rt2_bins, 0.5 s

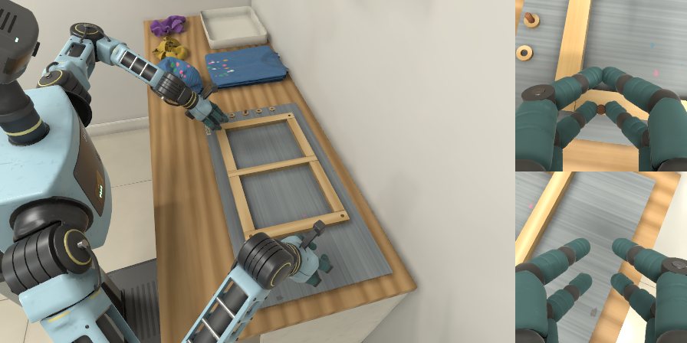R 522 -300 158, 59 21 -78, 33 -94 -1, 18, tips 19 -17 131, 19 17 131, -19 17 131, -19 -17 131. L 471 293 92, 63 2 -78, 3 -100 1, 0, tips 19 7 131, 19 -6 131, -19 -11 132, -19 11 132. Base. Camera 300 -558 798, 23 63 -75, 94 -33 1

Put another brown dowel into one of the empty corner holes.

0 128 128 128 128 128 128 215 128 128 128 128 128 128 128 128 128 128 128 128 128 148 109 128 128 137 255 128 128 128 128 128 128 128 128 128 128 128 128 128 128 128
